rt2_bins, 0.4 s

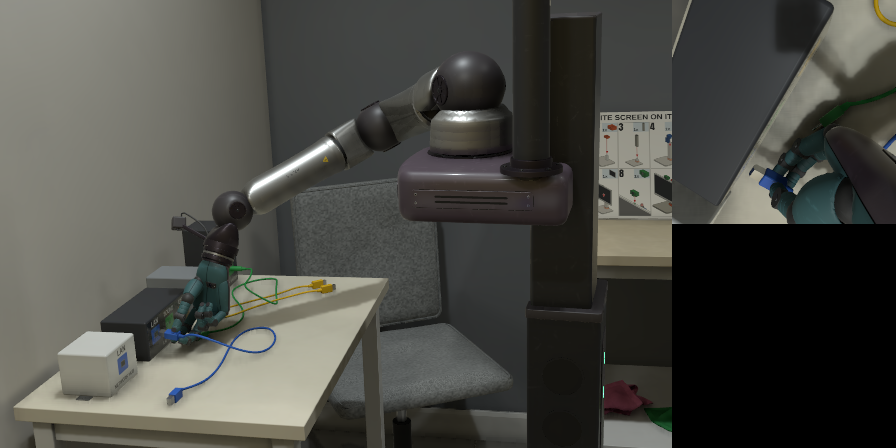R 566 137 54, 13 91 -40, 14 -42 -90, 5, tips 20 50 120, 23 72 127, 7 68 127, -9 33 68, -20 33 62. Base. Camera -227 1430 615, 34 -91 -25, -94 -33 -5

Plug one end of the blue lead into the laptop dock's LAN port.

0 128 129 128 122 138 137 255 127 142 118 128 129 128 128 125 128 128 128 128 128 128 128 128 128 128
